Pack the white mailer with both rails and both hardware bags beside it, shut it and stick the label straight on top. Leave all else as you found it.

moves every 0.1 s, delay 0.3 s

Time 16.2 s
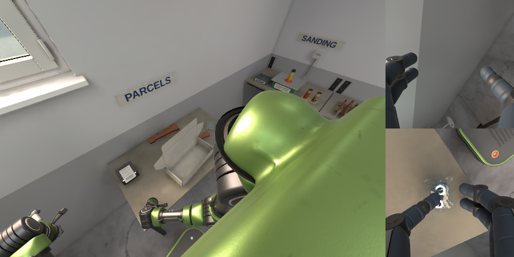C548 R447753299500600500519500402025t500478645i512521647m488521647e527659279 L352674273432563538555578469087t500552646i512448647m488448647e443656207 E450548

R501508500
R501499499
hold
hold
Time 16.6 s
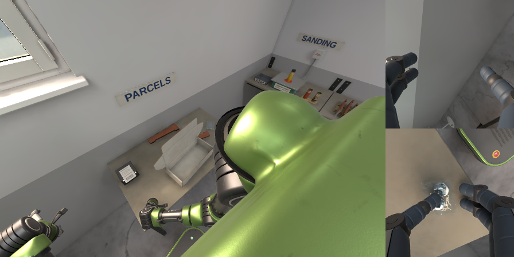C548 R446755299500600501519501402025t500479645i512521647m488521647e526659280 L351674273432563538555578469087t500552646i512448647m488448647e443656207 E450548

Rt500499501
Rt500499501
hold
hold
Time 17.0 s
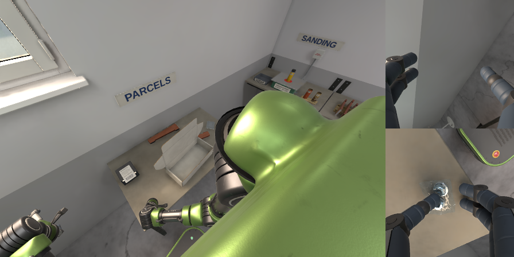C548 R447754299500600500519500402026t500478645i512521647m488521647e527659279 L352674273432563538555578469087t500552646i512448647m488448647e443656207 E450548

hold
hold
hold
hold
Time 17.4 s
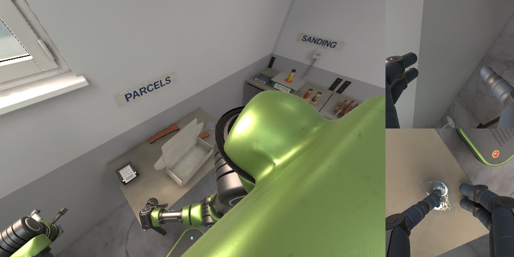C548 R446754299500600500519500402026t500477646i512521647m488521647e527659279 L352673273432563538555578469087t500552646i512448647m488448647e443656207 E450548

hold
hold
hold
R502502501t500504500i500496500m500496500
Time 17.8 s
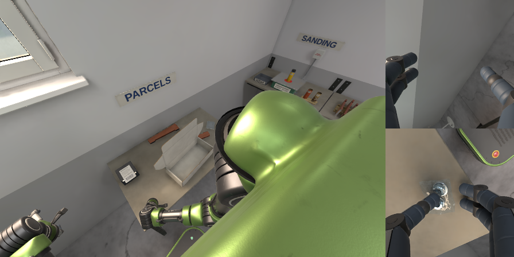C548 R447754299500600500519500402026t500477646i512521647m488521647e527659279 L352674273432563538555578469087t500552646i512448647m488448647e443656207 E450548

R503503501499499501500t500506500i500494500m500494500
R503503501i500494500m500494500
Rt500501500i500494500m500494500
Ri500494500m500494500
Rt500499500i500494500m500494500
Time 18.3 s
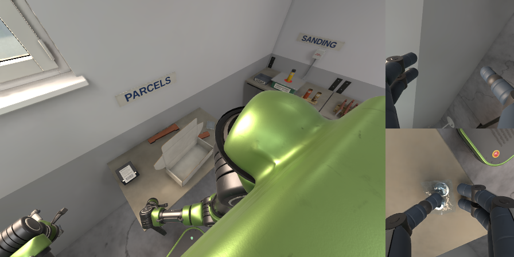C548 R447754299499600500520500402018t500481646i512516647m488517647e527659279 L352674273432563538555578469087t500552646i512448647m488448647e443656207 E450548

Ri500494499m500494499
Ri500493499m500493499
Ri500494499m500494499
Ri500495500m500494500
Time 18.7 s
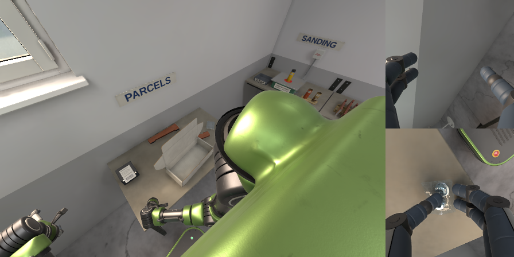C548 R447754299499600500520500402012t500481645i512510647m488510647e528659280 L352674273432563538555578469087t500552646i512448647m488448647e443656207 E450548

Ri500495500m500495500
Ri500495500m500495500
Rt500505499i500496498m500496498
Rt500514495i500490495m500489495
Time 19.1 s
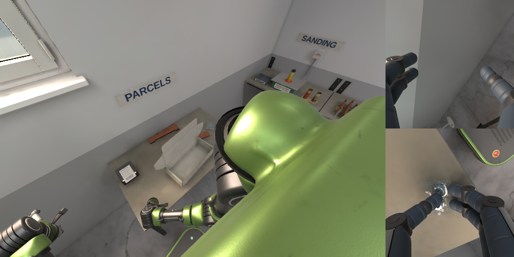C548 R447754299499600500520500402006t500481645i512505647m488505647e528659280 L352674273432563538555578469087t500552646i512448647m488448647e443656207 E450548

Rt500523490i500484491m500484491
Rt500523489i500484491m500484491
hold
hold
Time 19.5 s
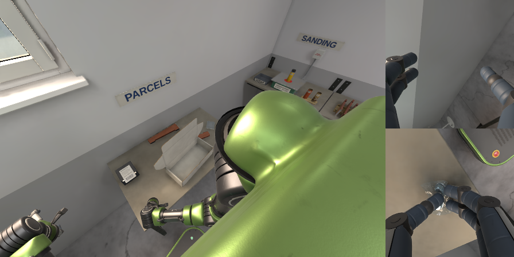C548 R447755299499600500520500402000t500485644i512500645m488500645e528659279 L352674273432563538555578469087t500552646i512448647m488448647e443656207 E450548

hold
hold
hold
hold
